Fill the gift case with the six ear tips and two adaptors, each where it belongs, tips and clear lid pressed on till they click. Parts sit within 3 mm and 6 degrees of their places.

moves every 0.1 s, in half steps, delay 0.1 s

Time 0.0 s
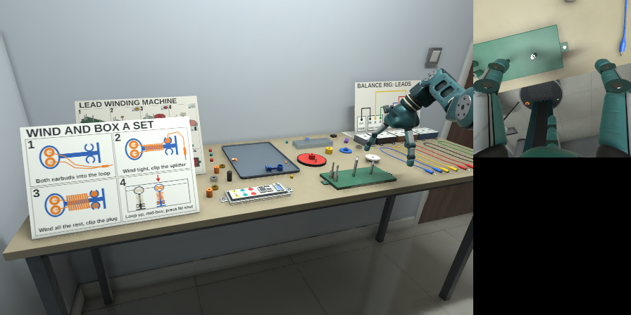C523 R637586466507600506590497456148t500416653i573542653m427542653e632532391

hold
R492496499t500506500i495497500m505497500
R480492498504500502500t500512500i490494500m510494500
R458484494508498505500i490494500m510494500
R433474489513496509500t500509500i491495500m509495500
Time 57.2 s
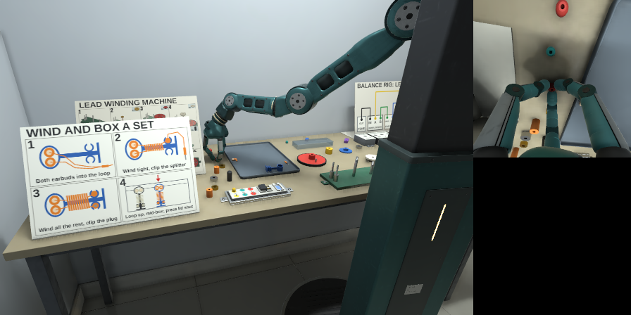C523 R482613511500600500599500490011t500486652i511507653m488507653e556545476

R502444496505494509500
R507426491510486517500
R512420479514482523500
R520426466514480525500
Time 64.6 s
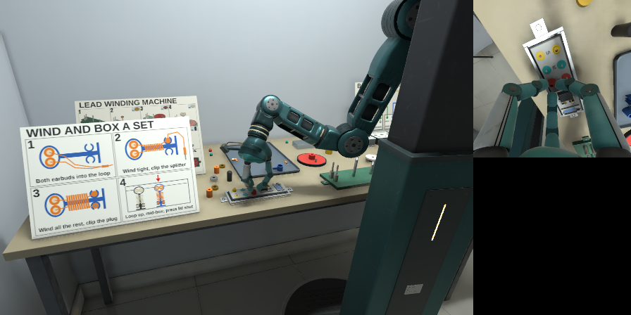C523 R516605438500600500558500581016t500484652i514508652m485508652e588569446

Rt500505500i496498500m504498500
Rt500506500i495497500m505497500
Rt500506500i495497500m506497500
Rt500505500i495497500m505497500
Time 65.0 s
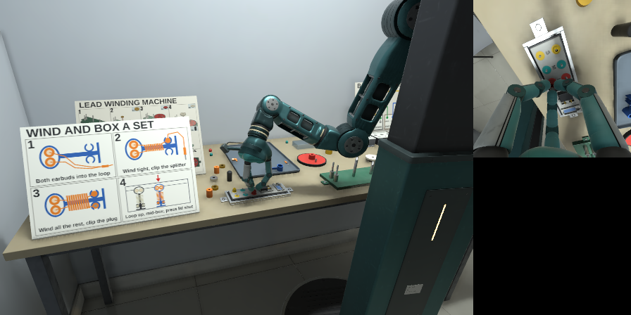C523 R516605438500600500558500581008t500488653i510506653m489506653e588569446

Rt500505499i495497499m506497499
R500506500t500504498i495497497m505497497
R500510500t500505497i494496496m506496496
R500512500t500505498
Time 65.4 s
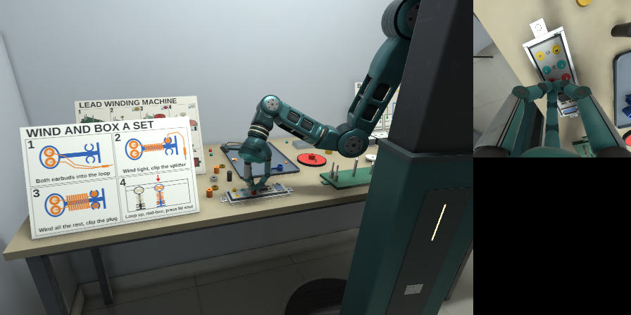C523 R516605438500600500558500581000t500492653i507504653m493504654e588569446

R500512500t500505498i494497497
Rt500507497i492495496m508495496
Rt500509496i489494494m512493494
Rt500510495i488493493m513493493
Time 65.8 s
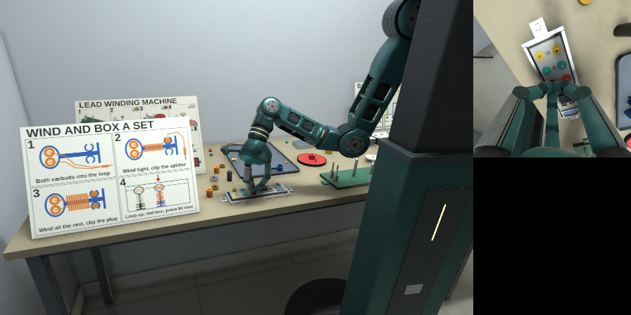C523 R516606438500600500558500581000t500493653i506504653m493504652e588570445

Ri487492492m514492492
Rt500511494i486492491m515492491
R500502500t500512493i485491490m516491490
R500494500t500513492i484491489m517490489
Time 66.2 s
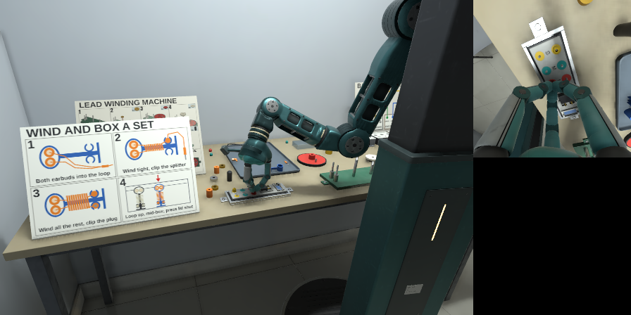C523 R516606438500600500558500581000t500493653i506504653m494504652e588570445

R498482500t500514492i483490488
R498466502i483490489
R493444511501502506500t500507495i489494492m511494492
R486424523503508510500t500496498i501501497m499501497
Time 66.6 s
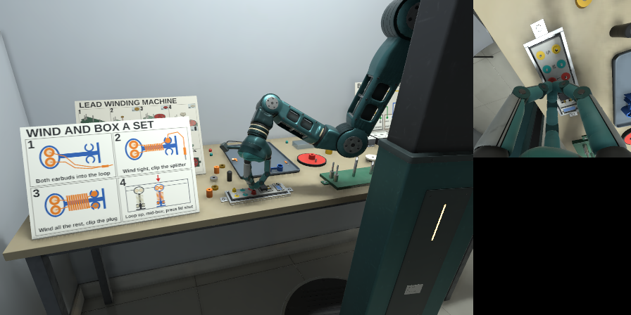C523 R516603438500600500558500581000t500494652i506503652m494504652e587569446

R476414536504512517500t500489500i509505500m491505500
R467412549504514520500t500489501i510506501m490506501
R462416558504516524500
R458420562505518527500
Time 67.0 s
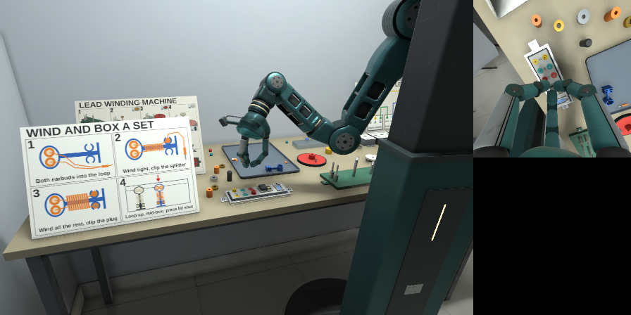C523 R511586446489599503564505577012t500485652i512507652m488507652e582567448

R457426564505520529500t500499500
R455430568503520528500
R451438571501516526500
R448450573502514524500
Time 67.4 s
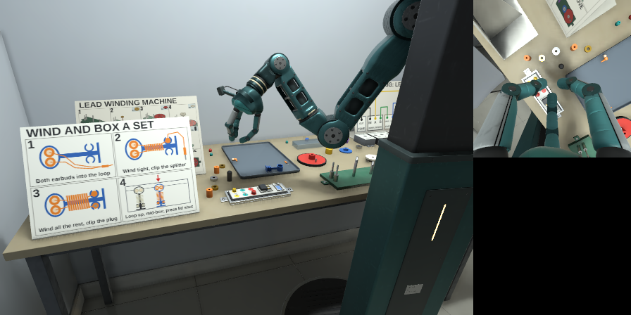C523 R500568461468594509572518567021t500481653i516509653m483510653e574564455

R455470568500512518500
R464486555501508514500
R477496534
R488500517
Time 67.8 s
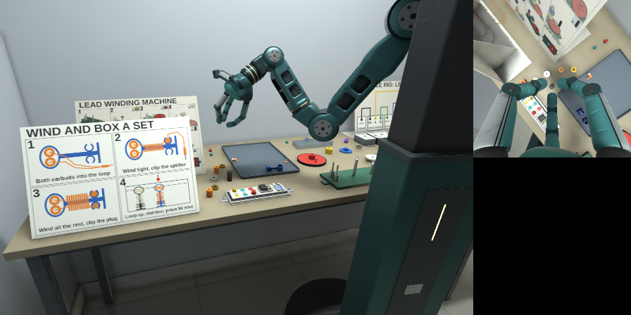C523 R491562474458590511574527562021t500481653i516510653m483510653e572562459

hold
hold
hold
B504500504
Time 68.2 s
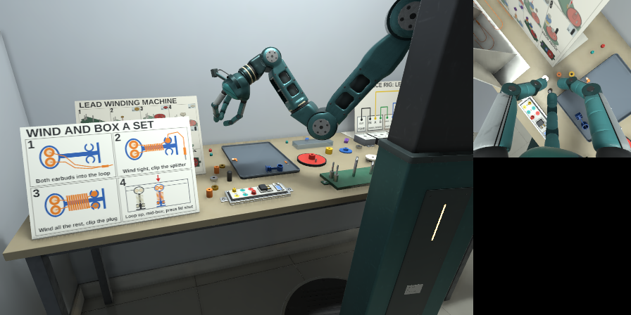C523 R490562476457589512574527562021t500481653i516510653m483510653e571561460

B517500514
R500500502 B533501528
R497502508 B543501537
B545502538
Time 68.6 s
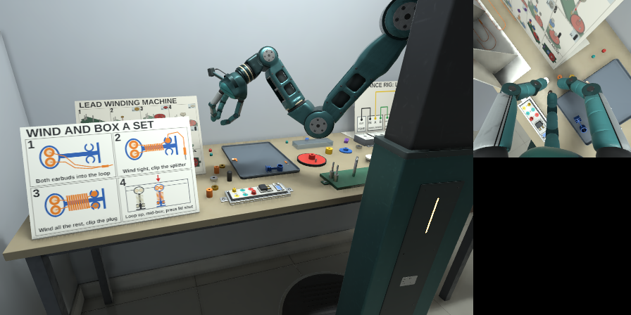C523 R485561478456589510570527567021t500481653i516510653m483510653e567561469

B537501532
B522500518
R503496490
R505496488
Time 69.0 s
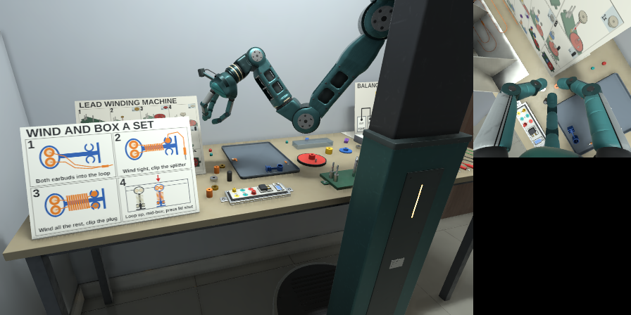C523 R479562482456590506565527570021t500481653i516510653m483510653e562561476

hold
hold
hold
hold
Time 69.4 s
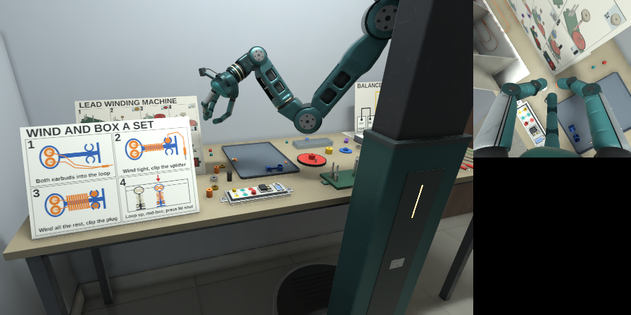C523 R480562481456589506565527570021t500481653i516510653m483510653e563561476

hold
hold
hold
hold
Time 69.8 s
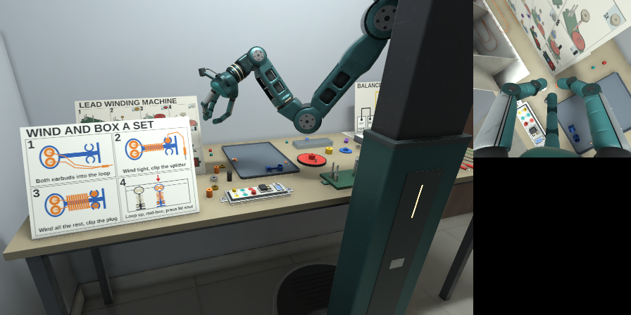C523 R480562481456589507565527571021t500481653i516510653m483510653e563561476

R501510510500502504500
R504522517499504508500
R509538527498510516500
R513548535498514524500
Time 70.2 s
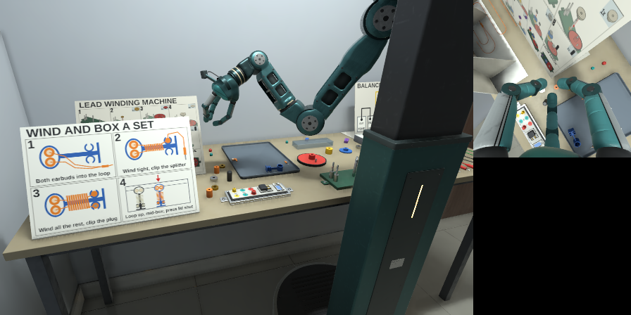C523 R481566484451587508566532568021t500481653i516510653m483510653e569564476

R514556542499516530500
R512554541501518530500
R514558546499522528500
R513562550498526524500
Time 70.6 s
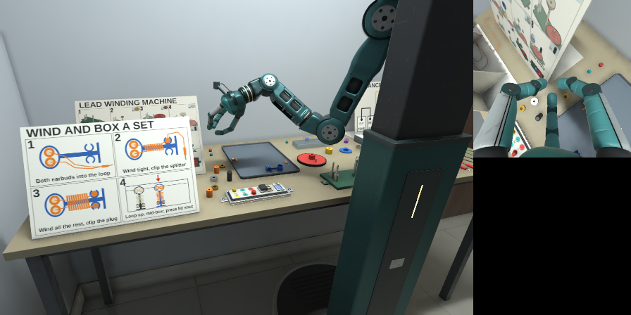C523 R483576492437577513566544561021t500481653i516510653m483510653e582569473

R515570556494530516500
R516572564493532509500
R517570570493532507500
R517564570495528508500
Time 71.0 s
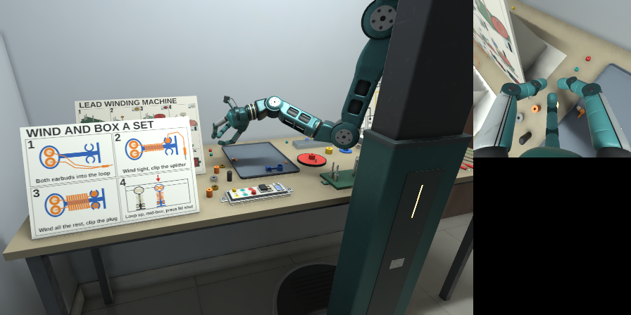C523 R486592507434570526573554541021t500481653i516510653m483510653e595572468

R516548562497520506500
R513532552498514504500
R507516533498508502500
R504506517
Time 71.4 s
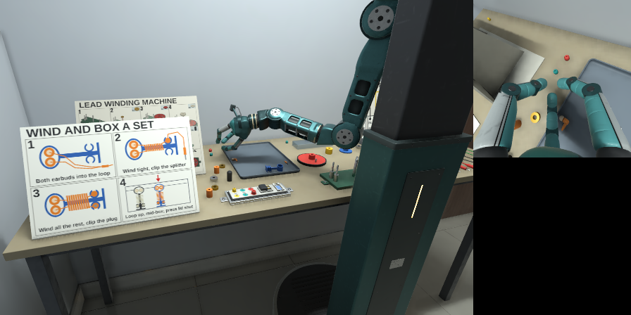C523 R489599518435569531576558531021t500481653i516510653m483510653e595572469

R501502506
R500500502500500500500
R500500500
hold
hold
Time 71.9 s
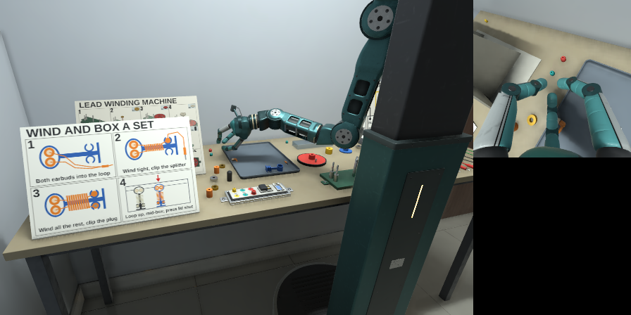C523 R489600519435569532576558531021t500481653i516510653m483510653e595572469

R490502503497500494500
R479502508491500485500
R473502511486500475500
R471504513485500468500
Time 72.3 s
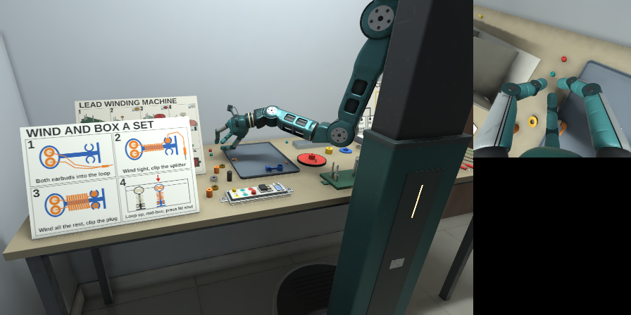C523 R487600520439574529579554529021t500481653i516510653m483510653e592571471

R473506511483500466500
R475506510483500466500
R477506510483500466500
R477508512485500466500
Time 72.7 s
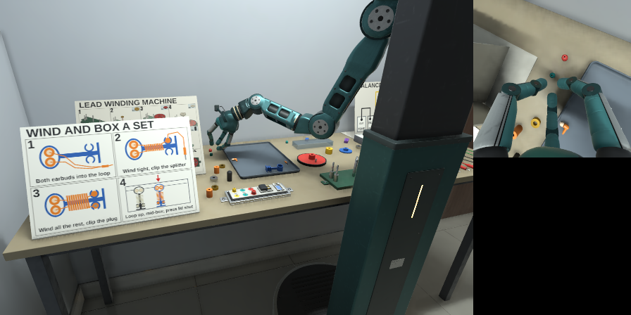C523 R481602522459589519590536524021t500481653i516510653m483510653e578567479

R479510510485500466500
R479512510483500466500
R479516510483500466500
R479522508485500466500
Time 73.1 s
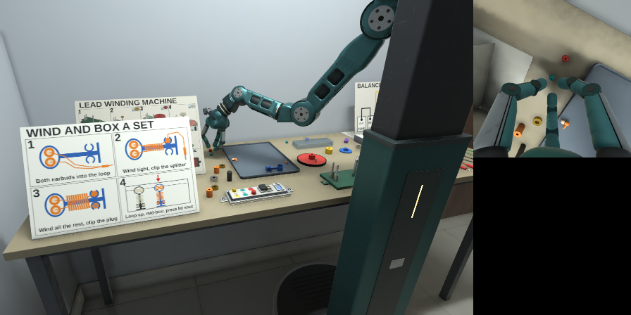C523 R477606524486599506597513520021t500481653i516510653m483510653e559555490

R485532505488500475500
R492536501492500483500
R500528502
R500514500
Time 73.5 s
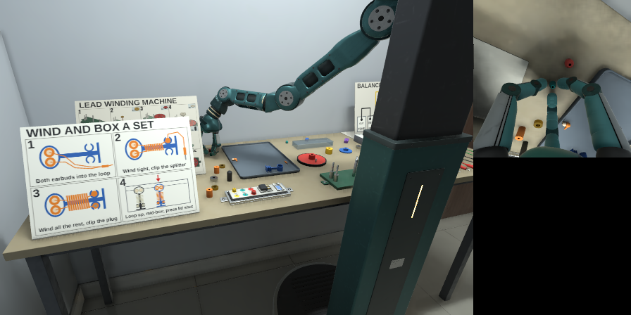C523 R475612524500600500598500520021t500481653i516510653m483510653e550546495

hold
hold
hold
Rt500503500i497498500m503498500
Rt500505500i495497500m505497500
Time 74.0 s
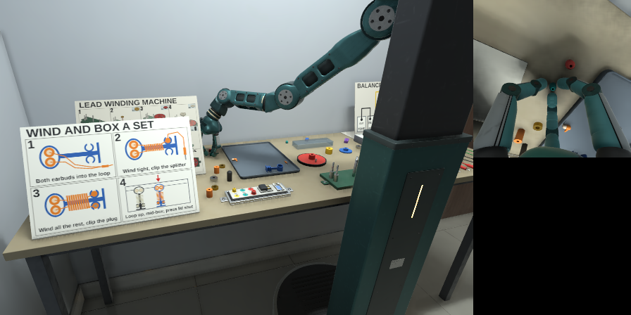C523 R475613524500600500598500520021t500481653i516510653m483510653e550546495

Rt500505500
Rt500505500i495497500m505497500
Rt500505500i495497500m505497500
Rt500501500i497498500m503498500
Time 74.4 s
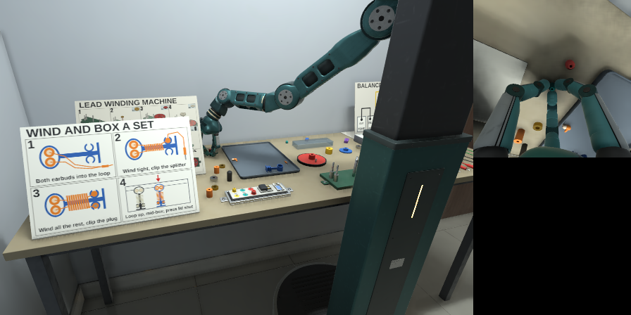C523 R475613524500600500598500520010t500487653i512507653m488507653e550546495

Rt500502499i497498498m504498498
Rt500502498
hold
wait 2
R500488500
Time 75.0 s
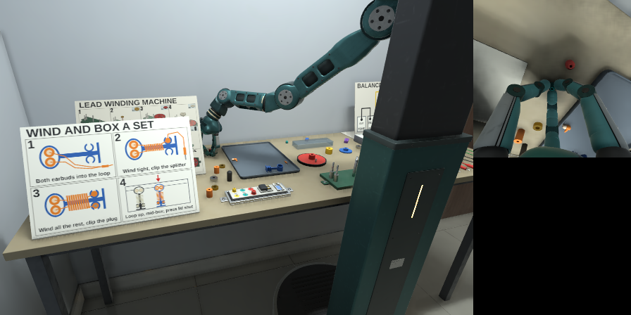C523 R475613524500600500598500520009t500487653i511507653m489506653e550546495

R500470500
R502442498505494509500
R507420495508490517500
R518414484512486525500
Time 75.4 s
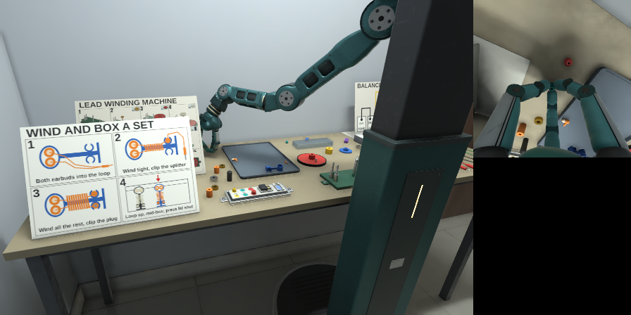C523 R475606524497600501598502521009t500487653i511507653m489506653e551548494

R527418473513484527500
R540434460515482530500
R547450450517482530500
R554470443517482528500
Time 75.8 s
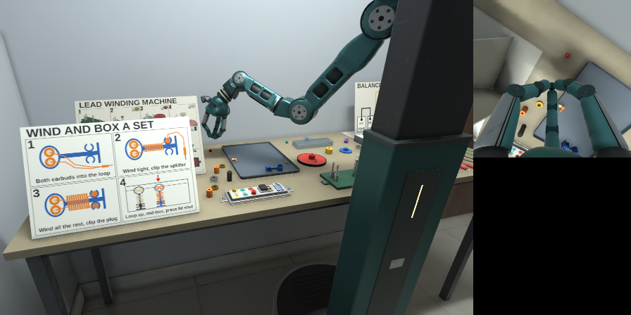C523 R481588518474596511591521535009t500487653i511506653m489506653e568562485

R559482436515480528500
R564492428514476525500
R566498422514474520500
R561500414511472511500
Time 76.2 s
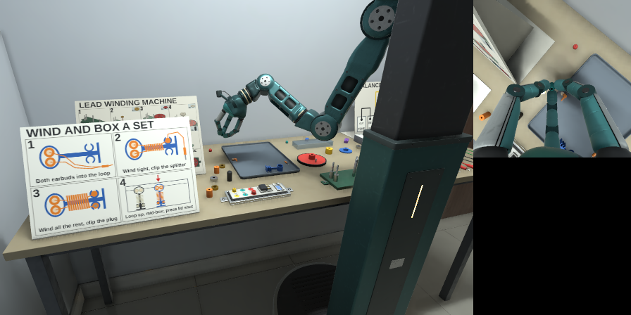C523 R492585506456588516581531549009t500487653i511506653m489506653e582569476

R554502407506472501500
R544502402501472490500
R534500401498470484500
R522500402494472477500
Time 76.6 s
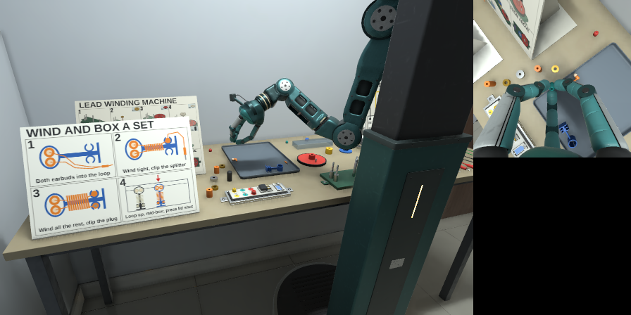C523 R504584484452587511568529567009t500487653i511506653m489506653e596572467

R514500405495474471500
R505502408495476469500
R501504408497476468500
R499514407497478468500
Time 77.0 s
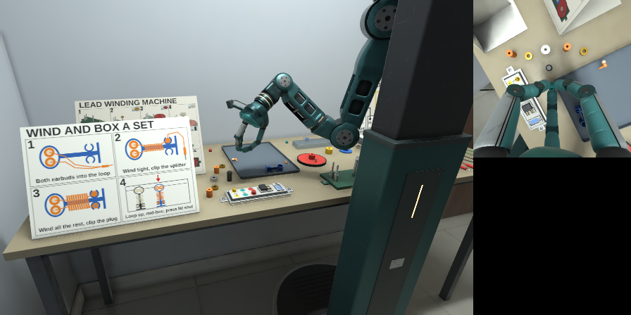C523 R507585464469595501559519578009t500487653i511507653m489506653e587571467

R499526409499478468500
R498550421501480468500
R498570438503482472500
R500574464502488480500
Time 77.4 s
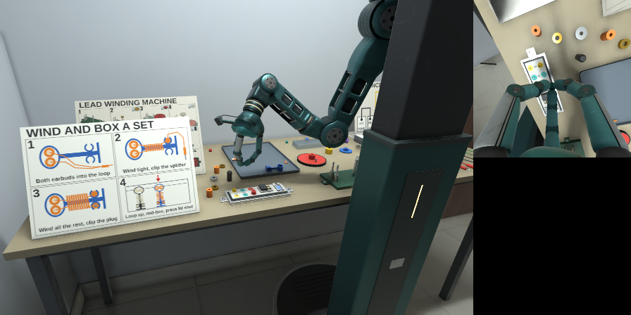C523 R507591448490599498551507586009t500487653i511506653m489506653e579569464

R499564488501492490500
R500542500500496496500
R502522502
R500508500
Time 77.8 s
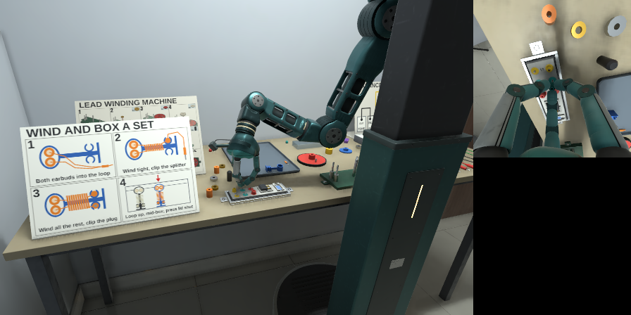C523 R507605443500600500545500589009t500487653i511506653m489506653e578568462

hold
hold
hold
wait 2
R500502502
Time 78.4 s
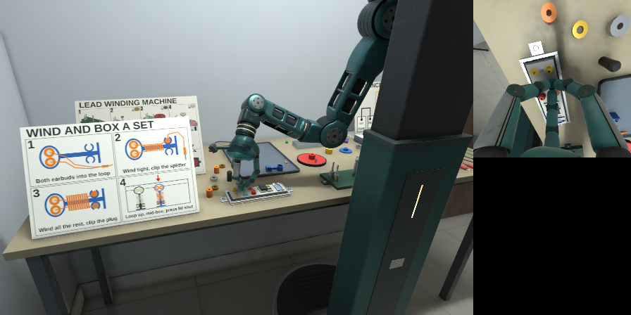C523 R507605443500600500545500589009t500487653i511506653m489506653e578569462

R500504502
R502504500
R502504500
R500504500
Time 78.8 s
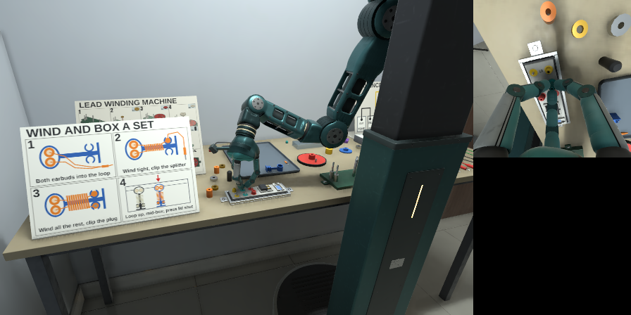C523 R507606443500600500545500589009t500487653i511506653m489506653e578569463

R500504500
hold
R500502500
hold
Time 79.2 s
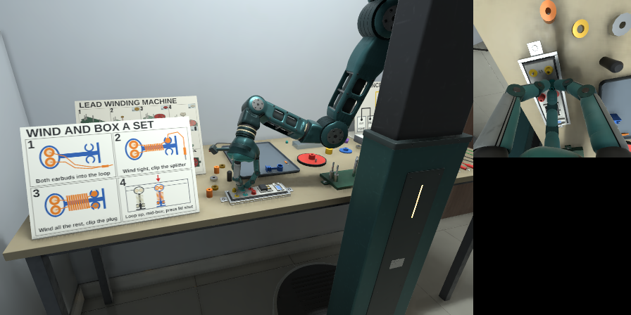C523 R507607443500600500545500589009t500487653i511506653m489506653e578569463

hold
hold
Rt500505498i494495496m507495496
Rt500510495i488491492m512491491
R500504500t500514493i483488489m517489488
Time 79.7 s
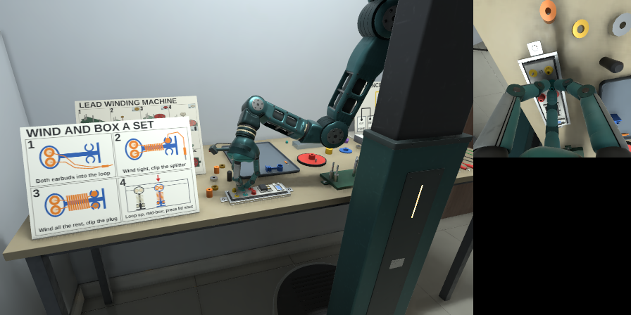C523 R507607444500600500545500589008t500487653i511506652m489506653e578569463

R500506500i484489489m517489488
R500508500502500500500t500514492i485489490m515490490
R500510500i486490490m514490490
R500514500i486489490m514490490
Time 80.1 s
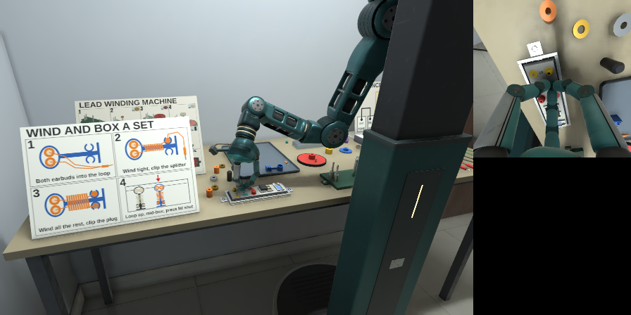C523 R507607443500600500545500589006t500487652i509505651m491505651e579569462

R500516500t500514493i486489491m514490491
R500516500i487489491m514490491
R500516500i487489491m514490491
R500516500i487489491m514489491
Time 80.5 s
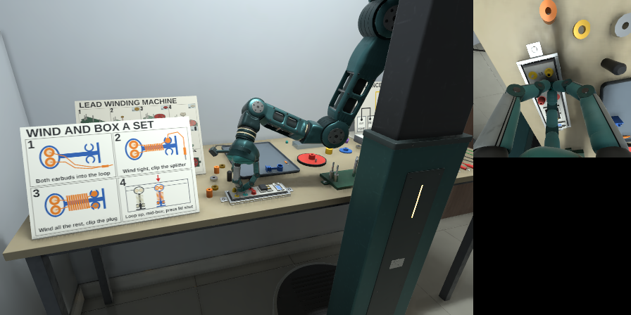C523 R507608443499600500545500589006t500487652i509505651m491505651e579569462

Ri487489491m514489491
Ri487489491m514489491
Ri487489491m514489491
R502514502t500513493i489490493m511490493
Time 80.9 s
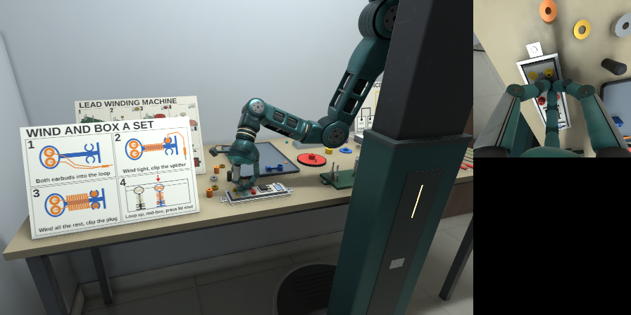C523 R507608443499600500545500589006t500487652i509505651m491505651e579569462

R504510502t500510495i493492496m508492496
R506506503t500508496i495494497m505494497
R504504502t500507497i497495498m503495499
R504502502t500506498i498496499m502496499
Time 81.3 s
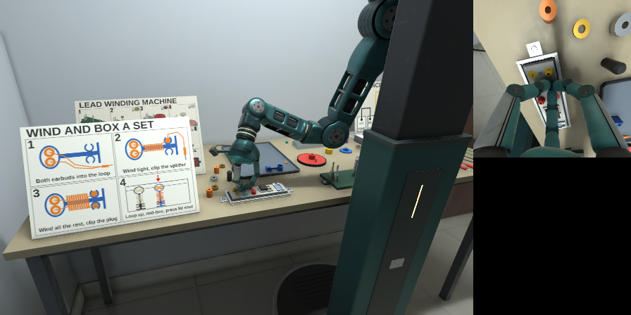C523 R507608444499600500545500589007t500487652i510506652m490506652e579569463

Rt500505498i498496499m501496499
Ri498497499m502497499
Rt500504498i498497499m501497499
Ri498497499m501497499
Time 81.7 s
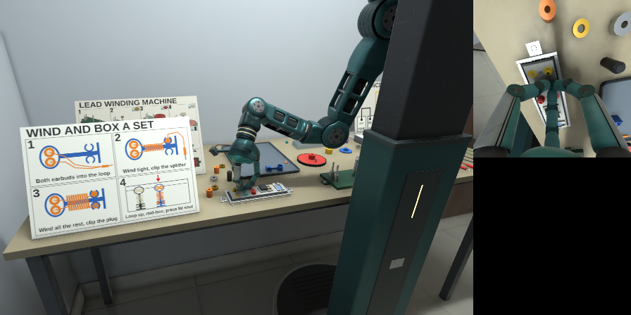C523 R508608444499600500545500589009t500487653i511506652m489506652e579569463

Ri498497499m501498499
Rt500503499i498498499m501498499
R502502500i498498499m501498499
Ri499498499m501498499
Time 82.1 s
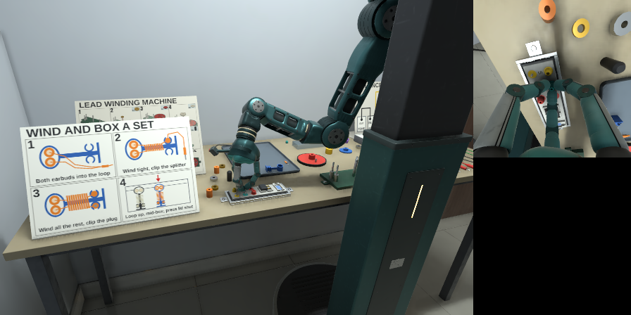C523 R508608444499600500545500589009t500487653i511506653m489506652e579569463

Rt500505498i497497498m503497499
Rt500509496i492493495m508493495
R502504500t500514493i486490491m514490491
R502506500t500515492i484489489m516489489
Ri484489490m515489490
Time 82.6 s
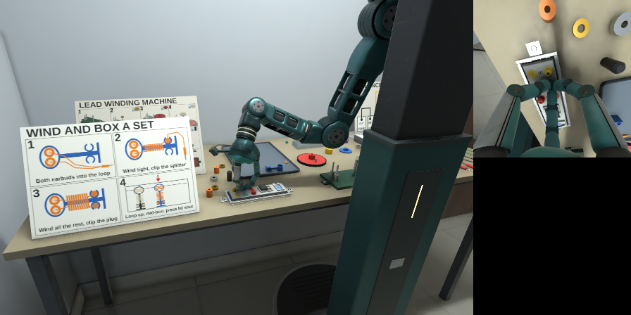C523 R508608444499600500545500589007t500487652i510506652m490506652e579569463

R502508500i485489490m515489490
R502512500i486489491m514490491
R502514500i486489491m514489491
R502516498i486489491m514489491
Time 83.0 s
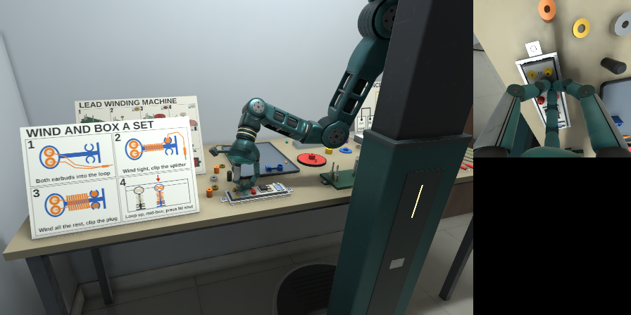C523 R508609444499600500545500589006t500487652i510506651m490505651e579569463

Ri486489491m514489491
Ri485489490m514489490
Ri485489490m514489490
Ri485488490m514489490
R504510500i485489490m514489491
R504504500t500513493i487489491m513490492
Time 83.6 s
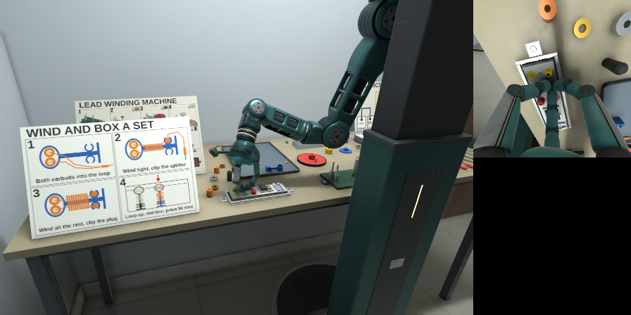C523 R508609444499600500545500589006t500488652i510506652m490506652e579569463

R502498500t500510495i490492494m510492494
Rt500504498i496497498m503497498
Rt500500499i501500500m499500500
Rt500499500i501501500m499501500
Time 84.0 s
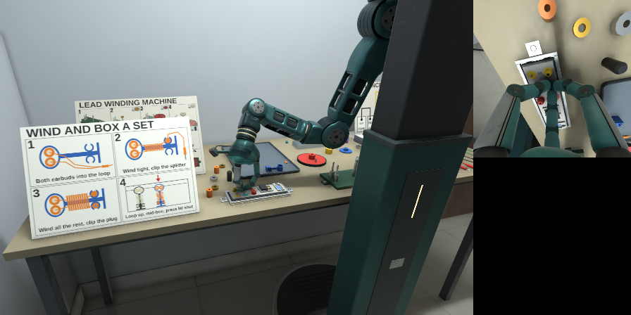C523 R508609444500600500545500589008t500487652i510506652m490506652e579569463

Rt500499500i502501500m498501500
Rt500498500
hold
hold
R500496500
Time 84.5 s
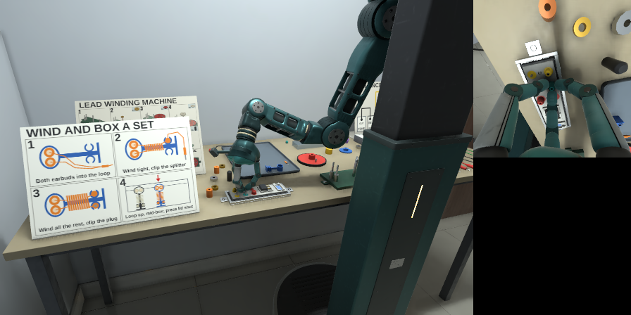C523 R508609444500600500545500589013t500484652i512507652m488507652e579569462

R498484500t500501500
R494472499i501501500m499500500
R496478500t500499500m498501500
Rt500499500i502501500
